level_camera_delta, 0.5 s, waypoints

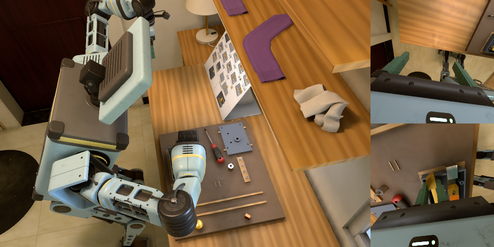R -50 1076 626, 0 100 0, -99 0 -17, 19. L -208 828 1111, 0 100 0, 13 0 -99, 110. Base. Camera 1152, -6 78 63, 100 7 0

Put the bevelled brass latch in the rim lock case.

R500525500500500500490 L500500500
